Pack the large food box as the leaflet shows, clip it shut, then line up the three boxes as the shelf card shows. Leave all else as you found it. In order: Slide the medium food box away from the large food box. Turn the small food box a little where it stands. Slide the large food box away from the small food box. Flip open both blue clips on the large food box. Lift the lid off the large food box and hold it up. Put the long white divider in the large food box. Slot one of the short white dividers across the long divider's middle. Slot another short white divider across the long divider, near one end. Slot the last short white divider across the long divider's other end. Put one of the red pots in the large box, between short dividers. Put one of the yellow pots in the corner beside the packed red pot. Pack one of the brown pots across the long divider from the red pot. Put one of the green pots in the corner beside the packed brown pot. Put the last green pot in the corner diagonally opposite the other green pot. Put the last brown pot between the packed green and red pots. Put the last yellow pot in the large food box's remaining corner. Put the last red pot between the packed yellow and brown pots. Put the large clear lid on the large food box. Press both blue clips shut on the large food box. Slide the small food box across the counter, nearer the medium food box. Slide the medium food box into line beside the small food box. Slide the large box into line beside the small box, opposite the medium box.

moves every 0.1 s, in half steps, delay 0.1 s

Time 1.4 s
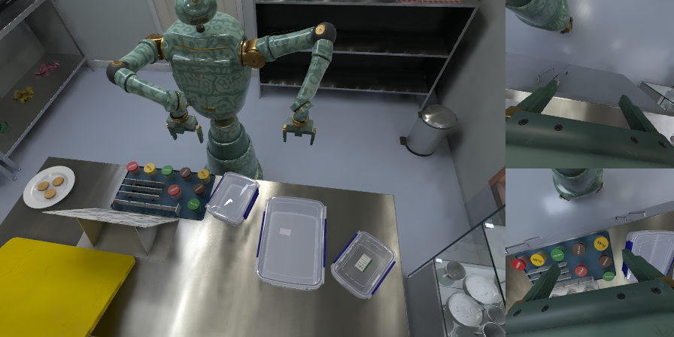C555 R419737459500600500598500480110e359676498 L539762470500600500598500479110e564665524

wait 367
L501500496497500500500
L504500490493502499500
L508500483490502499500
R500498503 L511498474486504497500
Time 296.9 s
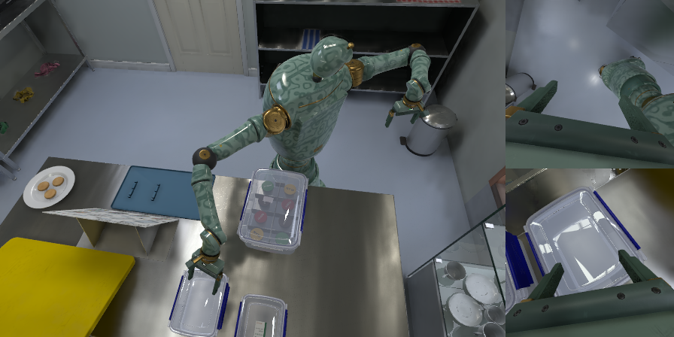C555 R439778316470580448413499549098e445718414 L657759488499600500401499487110e679716555

R505522466
hold
hold
hold
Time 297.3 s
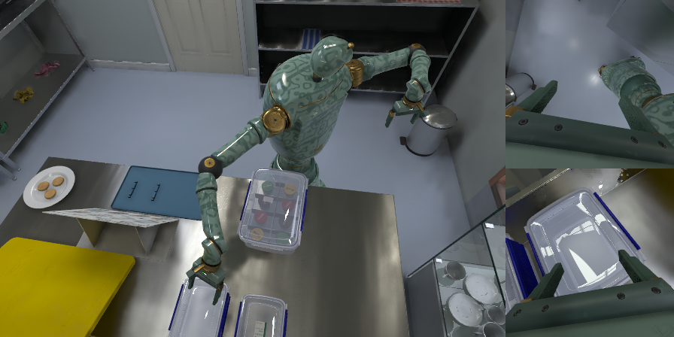C555 R440778310469579447413499550098e450722409 L657759488499600500401499487110e679716555

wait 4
R501522493
R501522490
R500520489
R500520486
R499520484
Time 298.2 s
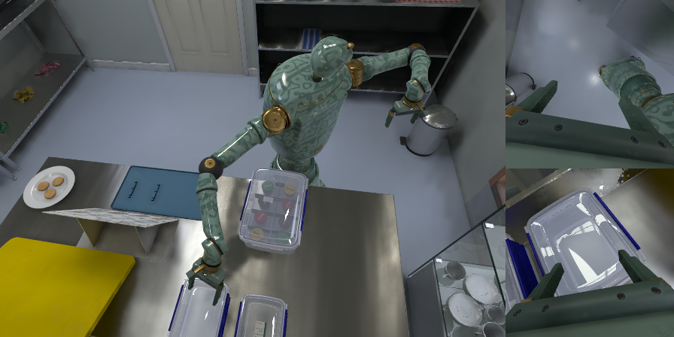C555 R440778309469579447413499550098e450723408 L657759488499600500401499487110e679716555

R499520484
R497520483
R497520483
R499520484
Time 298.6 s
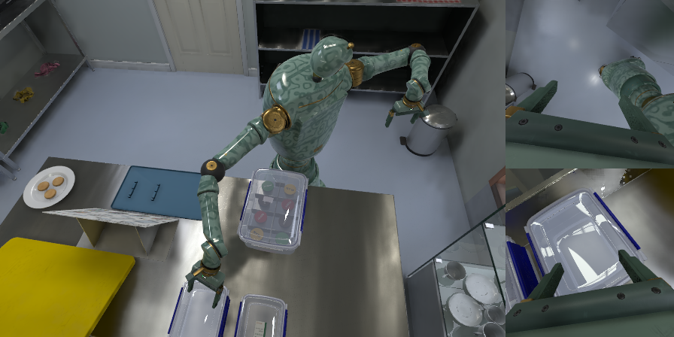C555 R440778306469579447413499550098e452724406 L657759488499600500401499487110e679716555

R499520484
R499520484
R497520483
R497520483
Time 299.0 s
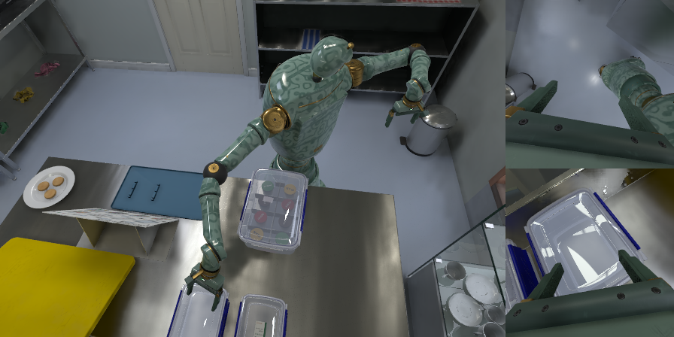C555 R439778304469579447413499550098e454726404 L657759488499600500401499487110e679716555

R499506496500500500500
hold
hold
hold
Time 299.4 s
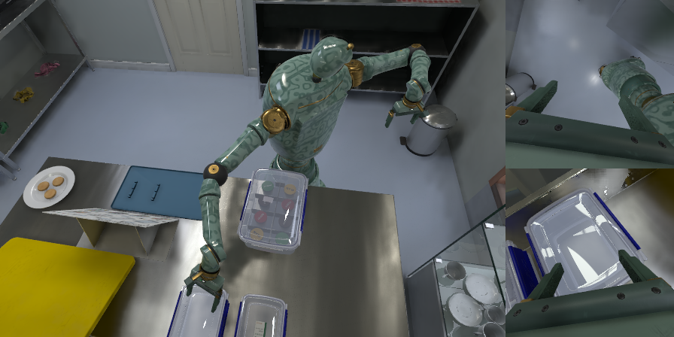C555 R439778303469579448413499550098e454726404 L657759487499600500401499487110e679716555

R499506496
hold
hold
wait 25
R500472506
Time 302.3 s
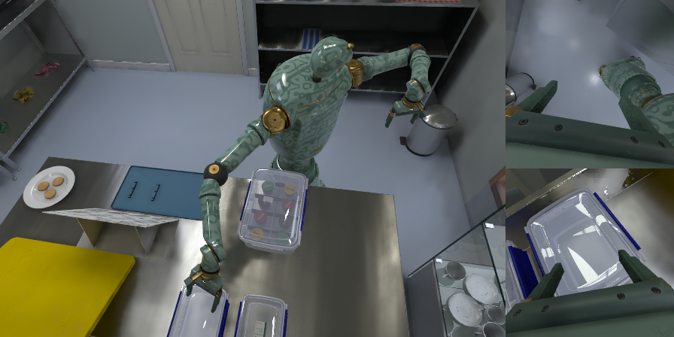C555 R439778303469579447413499550098e454726404 L657759488499600500401499487110e679716555

R502440518
R504418541504500499500
R509416562508498497500
R513442583514494494500
